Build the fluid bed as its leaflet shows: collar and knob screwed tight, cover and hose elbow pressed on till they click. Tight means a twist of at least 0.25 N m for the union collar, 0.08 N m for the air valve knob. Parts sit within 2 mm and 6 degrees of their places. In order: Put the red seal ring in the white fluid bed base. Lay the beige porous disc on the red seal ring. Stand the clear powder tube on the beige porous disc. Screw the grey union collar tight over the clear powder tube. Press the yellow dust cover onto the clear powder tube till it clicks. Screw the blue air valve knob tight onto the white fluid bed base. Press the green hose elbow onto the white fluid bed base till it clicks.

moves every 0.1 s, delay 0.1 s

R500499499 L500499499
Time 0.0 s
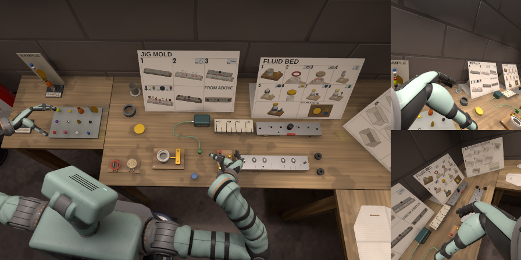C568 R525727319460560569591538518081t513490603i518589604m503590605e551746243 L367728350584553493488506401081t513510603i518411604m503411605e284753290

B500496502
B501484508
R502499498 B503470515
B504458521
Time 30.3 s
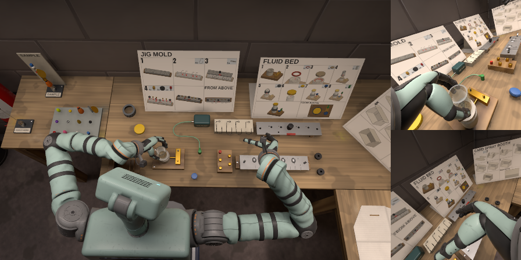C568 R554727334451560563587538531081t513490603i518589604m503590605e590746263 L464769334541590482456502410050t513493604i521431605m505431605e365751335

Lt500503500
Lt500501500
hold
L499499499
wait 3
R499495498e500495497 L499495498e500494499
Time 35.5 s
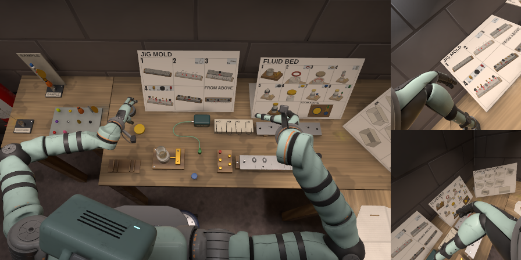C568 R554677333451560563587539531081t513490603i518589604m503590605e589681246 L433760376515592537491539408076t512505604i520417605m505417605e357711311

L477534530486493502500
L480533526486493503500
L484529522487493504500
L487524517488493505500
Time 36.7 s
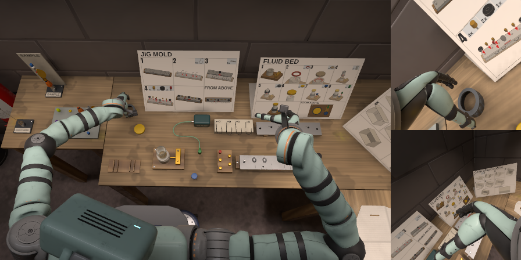C568 R554677333451560563587539531081t513490603i518589604m503590605e589681246 L420784392500600500509500400076t512505604i520417605m505417605e374711319

R499499499
hold
L500499499
L501505499
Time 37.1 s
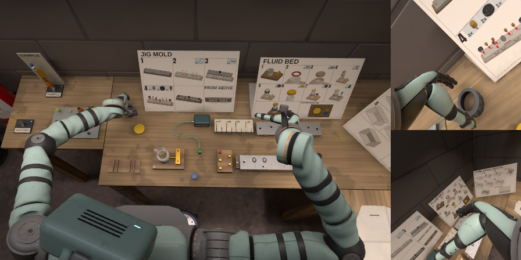C568 R554677334451560563587539531081t513490603i518589604m503590605e589681246 L420784392500600500509500400076t512505604i520417605m505417605e375711319

L501511499
L500512500
L500511499500500500500
L499508499
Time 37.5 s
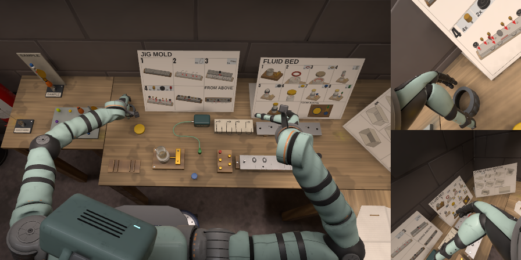C568 R554677334451560563587539531081t513490603i518589604m503590605e589681246 L421789393500600500509500400076t512505604i520417605m505417605e377715318

L499505499
L500502499
hold
hold
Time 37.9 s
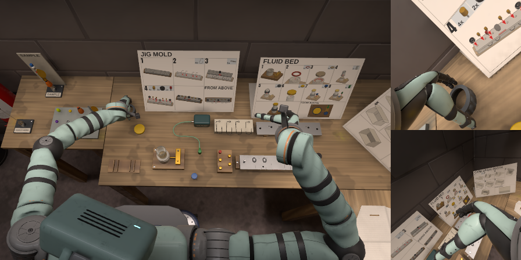C568 R554677334451560563587539531081t513490603i518589604m503590605e589681246 L421791393500600500509500400076t512505604i520417605m505417605e378716318

Lt500497500i500503500m500503500
Lt500495500i500505500m500506500
Lt500495500i500505500
Lt500495500i500505500m500505500
Lt500495500i500505500m500505500
Lt500495500i501505500m500505500
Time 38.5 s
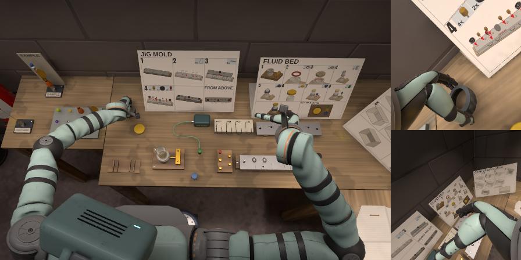C568 R554677334451560563587539531081t513490603i518589604m503590605e589681246 L421791393500600500509500400063t513499604i519424605m505423605e378716318

Lt500495500i501505500m500505500
Lt500495500i500505500m500505500
L499497499t500501500i500501500m501500500
L499492498t500492500i499503500m500503500
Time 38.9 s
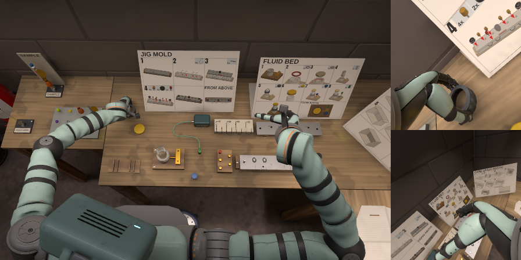C568 R554677334451560563587539531081t513490603i518589604m503590605e589681246 L421791393500600500509500400055t513496604i520428605m505428605e378716318

L499485498t501483499i499506500m500506499
L499482499t501477498i499510500m500510499
L499483499
L499489499t501478497i499512499m500512498
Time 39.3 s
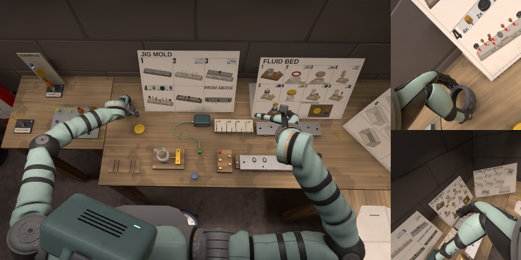C568 R554677334451560563587539531081t513490603i518589604m503590605e589681246 L421785393500600500509500400053t513493604i520428606m505427605e375712319

L499495499
hold
hold
L499488497507501498500
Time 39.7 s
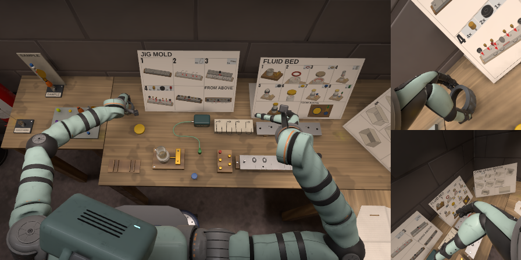C568 R554677334451560563587539531081t513490603i518589604m503590605e589681246 L421784393500600500509500400053t512494604i520429606m505428605e375712319

L501476492514503497500
L508466483517504497500
L514461475517504496500e476493492
L521464467516504495500e481498492
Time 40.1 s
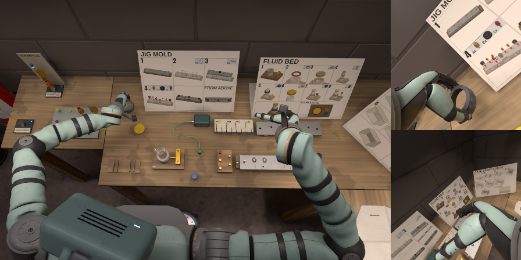C568 R554677334451560563587539531081t513490603i518589604m503590605e589681246 L425770387505597524505523403053t512494604i520429606m505428605e364709315

L526470462516504495500e487507492
L528476459515504494500e493514492
L529480457513504493500e498518493
L530484456507505495500e504517496
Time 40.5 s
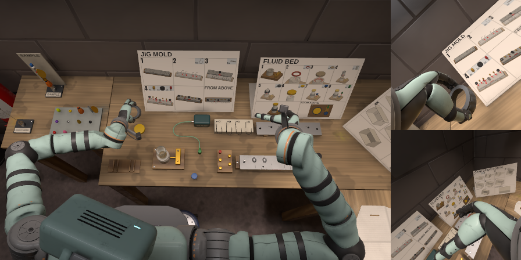C568 R554677334451560563587539531081t513490603i518589604m503590605e589681246 L438759370515589544502544410053t512494604i520429605m505428605e360714312

L530487456499505497500e511513501
L531489457492504500500e519508506
L532492458486504503500e526506509
L532494459484505506500e531505510
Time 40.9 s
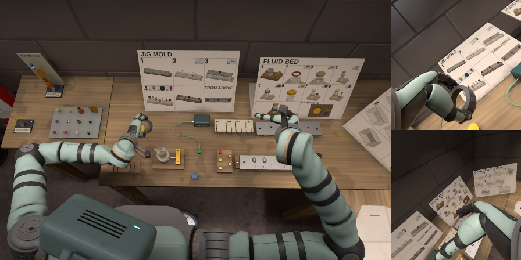C568 R554677334451560563587539531081t513490603i518589604m503590605e589681246 L451755352518592534496535406053t512494604i520429605m505428605e368718314

L531496460485505507500e535504510
L526499466486504508500e534501509
L520502473487504508500
L514503482487504509500
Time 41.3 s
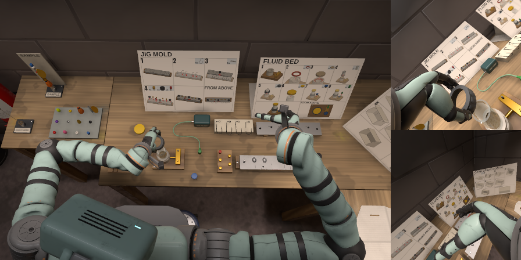C568 R554677334451560563587539531081t513490603i518589604m503590605e589681246 L463755337508599512487513402053t512494604i520429605m505428605e382719318

L508504489488503509500
L503502495493502505500
hold
hold
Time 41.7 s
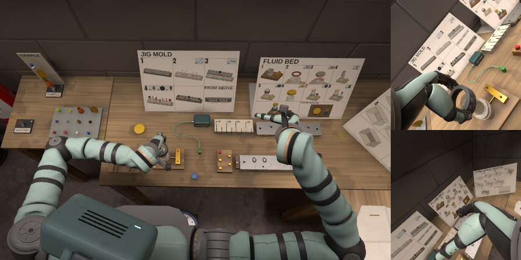C568 R554677334451560563587539531081t513490603i518589604m503590605e589681246 L466757334500600501483501401053t512494604i520429605m505428605e387718319

Lt503478497
hold
hold
hold
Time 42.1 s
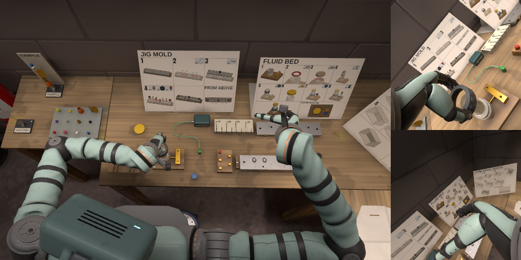C568 R554677334451560563587539531081t513490603i518589604m503590605e589681246 L465757334500600501483501401053t514494604i520429605m505428605e387718319

hold
hold
Lt500478497m499511498
hold
L498499499
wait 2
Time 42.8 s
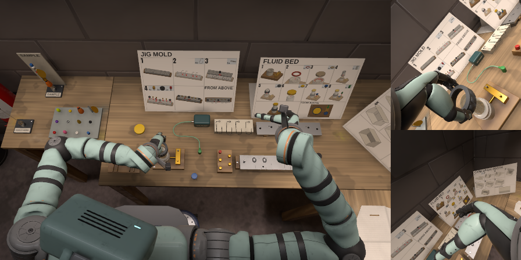C568 R554677334451560563587539531081t513490603i518589604m503590605e589681246 L465757334500600501483501401052t513494604i520429605m504428605e386718319

hold
L499505499
L499511500
L499514500
L499513499
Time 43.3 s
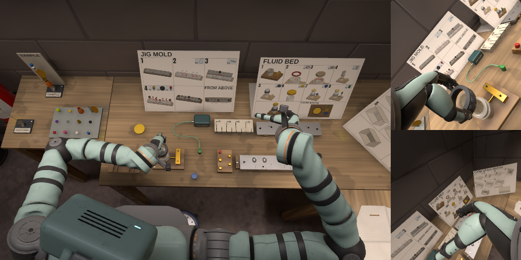C568 R554677334451560563587539531081t513490603i518589604m503590605e589681246 L465761334500600501483501401052t513494604i520429605m504428605e386721318

L499511498
L498508499
L499503499
L499500499t500478497i500511499m501511498
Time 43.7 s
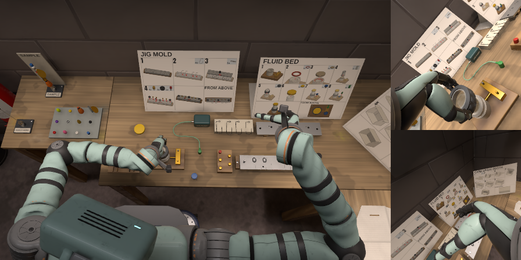C568 R554677334451560563587539531081t513490603i518589604m503590605e589681246 L465765334500600501483501401052t513494604i520429605m504428605e386723317

hold
hold
L499509498
L499519498
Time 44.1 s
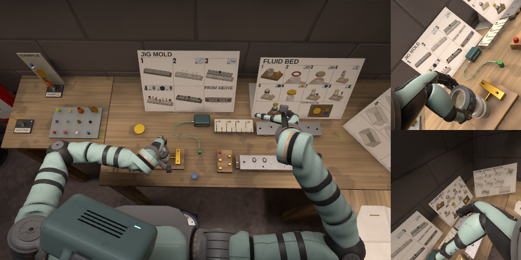C568 R554677334451560563587539531081t513490603i518589604m503590605e589681246 L465766334500600501483501401052t512494604i521429605m505428605e386724316

L500521498
L500518499
L499515499
L499509499
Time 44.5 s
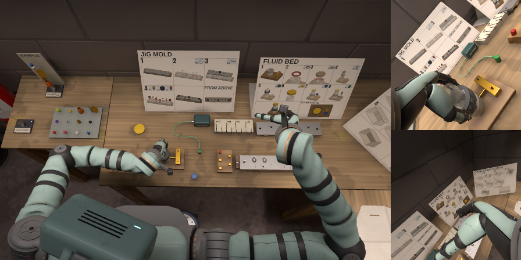C568 R554677334451560563587539531081t513490603i518589604m503590605e589681246 L465776334500600501483501401052t512494604i521429605m505428605e386728314

L499504499
hold
hold
hold
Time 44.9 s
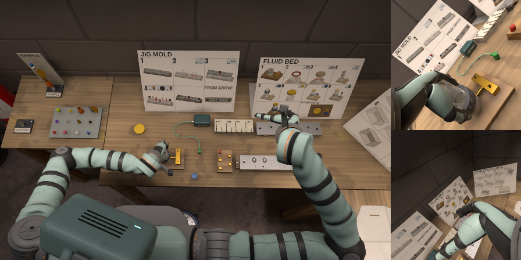C568 R554677334451560563587539531081t513490603i518589604m503590605e589681246 L466778334500600501483501401052t512494604i521429605m505428605e386729314

L498499498500521500500t503472495i498514498m499515497e485485506
L498499497500542500500t503470495i498515498
L498499498500548499500t503471495
L497499498500549499500t502473495e478466509
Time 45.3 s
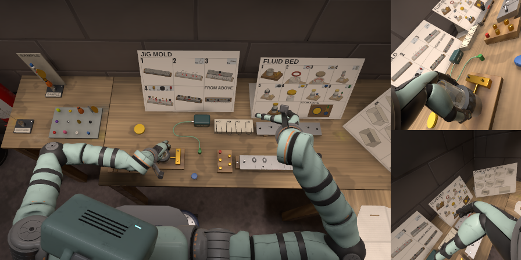C568 R554677334451560563587539531081t513490603i518589604m503590605e589681246 L466778333500600501439501421052t512493604i520429605m504428605e377720316

L497499498500550500500t502474496i499514499
L498499498499548500500t502475497i499513499m501514498
L498499498499540499500t502477497m501514498e515450514
L497499499500532499500t503477497i499512499m501513498e521459511
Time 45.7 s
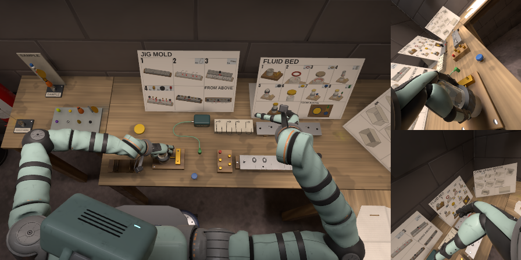C568 R554677334451560563587539531081t513490603i518589604m503590605e589681246 L465778333501600500402501479052t511493604i521429605m505428605e377700322

L498499501500529500500t504477497e510491503
L498499501500533501500i498512499
L497499500500542500500
L497499499499548499500t501474496i498513499m500514498
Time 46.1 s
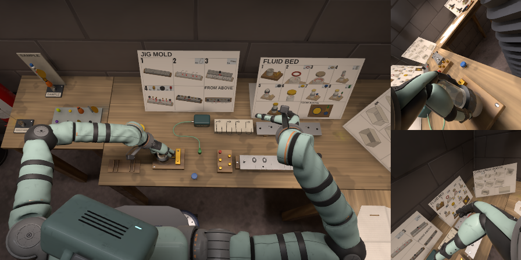C568 R554677333451560563587539531081t513490603i518589604m503590605e589681246 L465778333500600501405500532052t514493605i520429605m505428605e380705322

L498499500499549499500
L499499500500549500500i499514499m500514497
L499499500500549500500
L499499500500549501500
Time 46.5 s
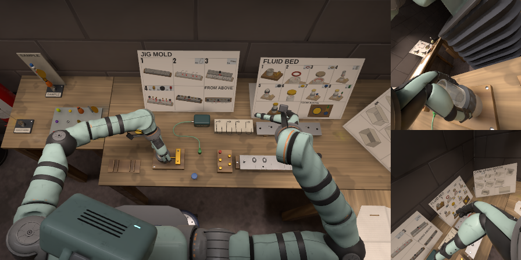C568 R554677334451560563587539531081t513490603i518589604m503590605e589681246 L464778334502600499452502588052t514493605i520429605m505428605e396712322

L499499500501548501500t500476497i499513499
L499499500501536500500t500488499i499506500m500506499
L499499499500518501500t500499500i500499500m500499500
L500499499501505501500t500501500i500499500m500499500
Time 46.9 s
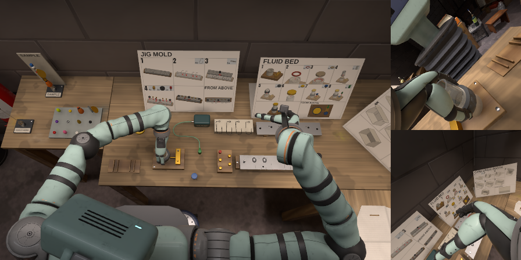C568 R554677334451560563587539531081t513490603i518589604m503590605e589681246 L464778334501600498502502600054t514494604i520428605m504427605e411712320

L501499499502499500500t499501500i500498500m500498500
L501499498501485500500t499501500i500498500m500498500
L500499498500464500500t499503500i500497500m500497500
L499498499500452500500t499509500i500492500m500492500
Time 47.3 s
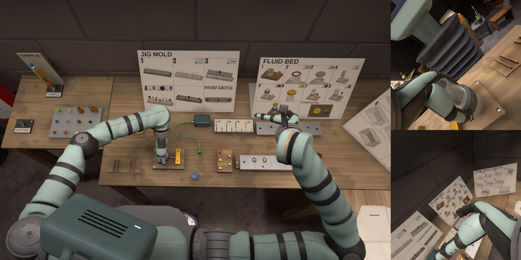C568 R554677334451560563587539531081t513490603i518589604m503590605e589681246 L465778334500600500476500597060t514497604i520425605m505425605e404712321

L498498499500449500500t499509499
L498498499500448499500t499505500m501496500
L498498499500447499500t499500500
L499498499500449499500t500498500e465486499
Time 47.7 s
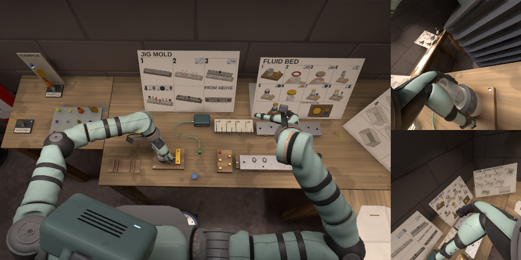C568 R554677334451560563587539531081t513490603i518589604m503590605e589681246 L465778334499600500414499551074t513505604i520419605m505418605e383712320

L499499500501453499500
L499499499500456499500
L499498497499459498500e487500497
L499498497500460499500e483534487
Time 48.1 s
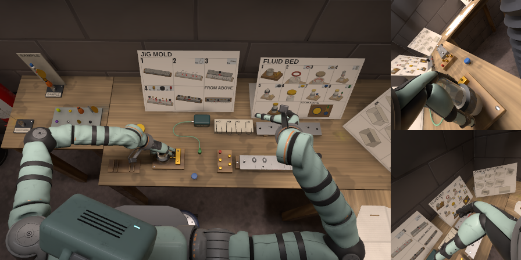C568 R554678334451560563587539531081t513490603i518589604m503590605e589681246 L465778334499600499401499486072t513503604i520418605m506418605e375706320

L499498499501456499500
L499497501501451499500
L499498500501448500500
L500499500501448500500
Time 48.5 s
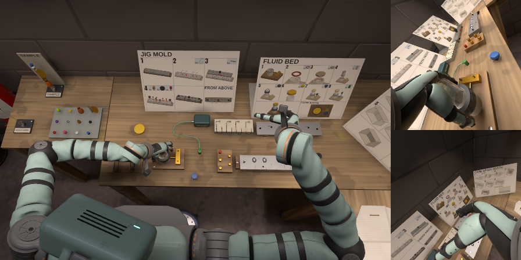C568 R554677333451560563587539531081t513490603i518589604m503590605e589681246 L465778334500600498436499423072t513503604i520418605m506418605e375723314

L501498500502448500500
L499498499501448501500
L499499499501448501500
L499499498501449502500t500497500i500501500m500501500
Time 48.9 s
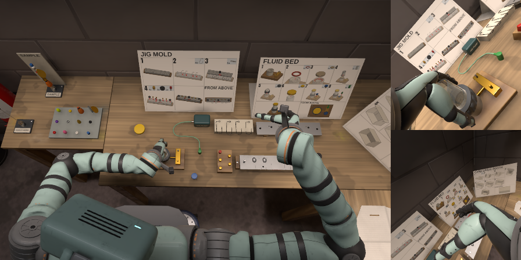C568 R554677334451560563587539531081t513490603i518589604m503590605e589681246 L465778334502600499510499401072t513503604i520418605m506418605e391739307

L499499498501464502500t500492500i500506500m500507500
L499499498501484502500t500487500i500512500m500512500
Lt500494500i500511500m500512500
L498499499500502501500t500494500i500504500m500505500
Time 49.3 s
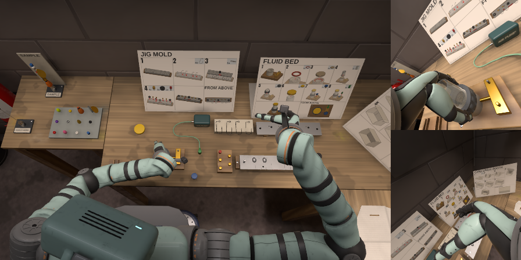C568 R554677333451560563587539531081t513490603i518589604m503590605e589681246 L465778334501600500543500410055t513494604i521427605m506427605e402748299

L499499499500517500500t500492500i499502500
L499499498500537500500t500479498i499507500m500507499
L498499499500549500500t501470495i499513499m500513497e455458533
L498499499500553500500t501470494i499514499m500514497
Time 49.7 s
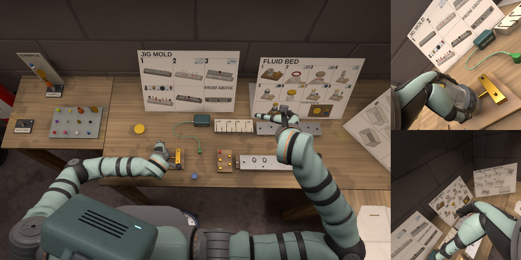C568 R554677333451560563587539531081t513490603i518589604m503590605e589681246 L465778334500600500497500400053t513493604i520427605m505427605e389736309

L498499500500553500500t501469494i499515499m500516497
L499499500499552500500
L499499499499553500500e475463512
L499500499499553499500t502470494i498514499m499515497
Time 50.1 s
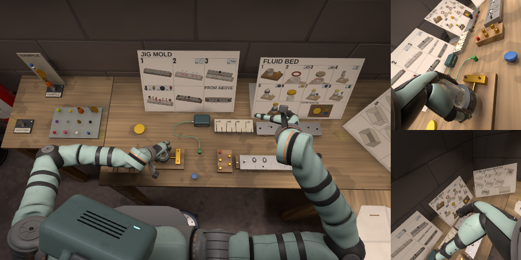C568 R554677333451560563587539531081t513490603i518589604m503590605e589681246 L465778333499600500426499433052t512492604i521428605m506427605e375720315

L498500499499549499500t503472495i498513499
L498499499499544499500m500514498e509457515
L499500501500541500500t503473495
L499500501500541500500e512502503
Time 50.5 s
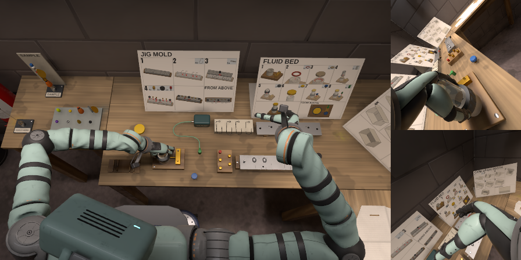C568 R554677334451560563587539531081t513490603i518589604m503590605e589681246 L465778334499600500400499496052t514493604i520428605m505428605e377704321

L499499500500544500500t500473495i499512499m500513498
L499500499499548499500
L500500499499550499500
L500499499499552500500t500474496
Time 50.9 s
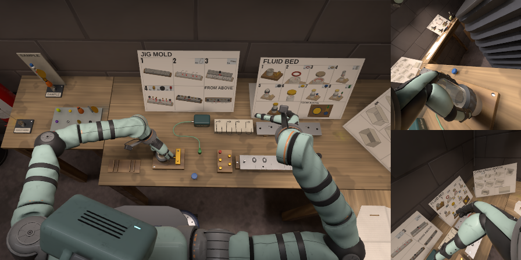C568 R554677334451560563587539531081t513490603i518589604m503590605e589681246 L465778334500600500422500562052t514492604i520428605m505427605e386712321

L500499499500553500500
L501500498500552500500e554497498
L500499498500551500500t500475496m501513498
L500499498500535500500
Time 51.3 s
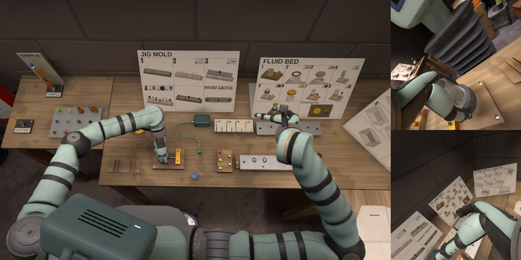C568 R554677334451560563587539531081t513490603i518589604m503590605e589681246 L465778334501600500489500599053t513493605i520428605m505428605e407712320

Lt499473495
L500499498501503501500
hold
L500499498500502500500
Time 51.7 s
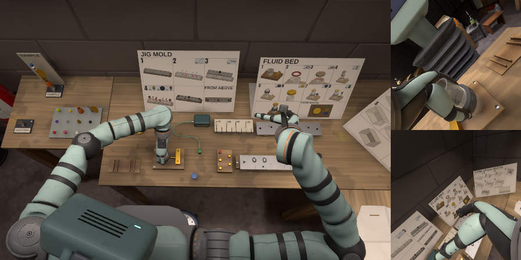C568 R554677334451560563587539531081t513490603i518589604m503590605e589681246 L465778334500600501501499600052t513493604i520428605m506427605e411712320

L500499498500517500500
L500499498500537500500
L500499498500547500500
L500499497500549500500
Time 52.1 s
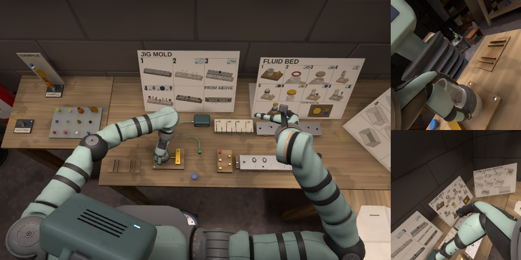C568 R554677334451560563587539531081t513490603i518589604m503590605e589681246 L465778334500600500546500589052t512493604i520428605m506427605e420712317

L499499497500549500500
L499499498500549500500e511499497
L499499498500549500500e504496500
L499499497500549501500t500474496
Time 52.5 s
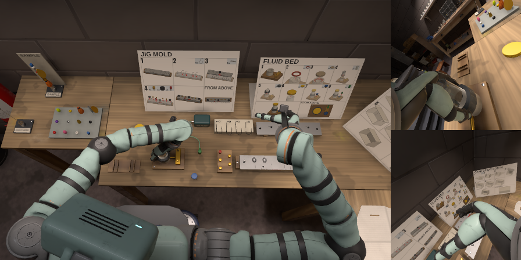C568 R554677334451560563587539531081t513490603i518589604m503590605e589681246 L465778334501600500594499534052t512493604i520428605m506427605e423711316

L499500497500550501500
L498500498500550500500
L498499498500549500500
L498499498500547500500t500478497i499509500m499510498e474520500
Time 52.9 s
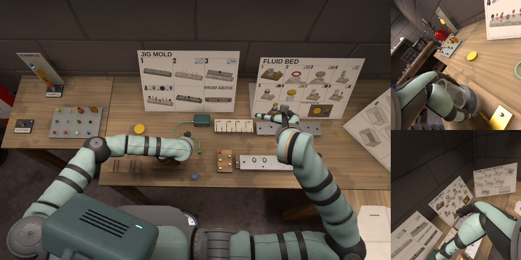C568 R554677334451560563587539531081t513490603i518589604m503590605e589681246 L465778334500600500592500461053t513493605i520428605m506428605e416716317

L498499498500533500500t500491500i500504500m500504500
L498499498501514500500t500501500i500499500m501500500
Lt499501500m500499500
L500499499500498501500t499501500i500498500m500498500
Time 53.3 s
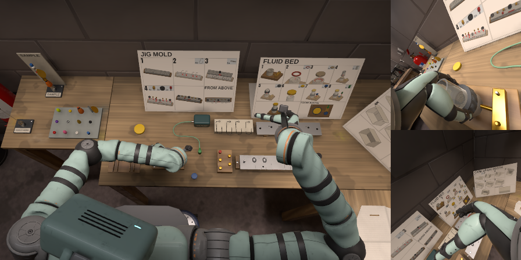C568 R554677334451560563587539531081t513490603i518589604m503590605e589681246 L465778334501600500576500435056t514496605i521427605m506427605e410720317

L500499499499482500500t499501500i500498500m500497500
L499499499500462500500t499504500i500495500m500495500
L499498499500452500500t499509500i499491500m500491500
L499498499500450500500t500507500i499494500m500494500
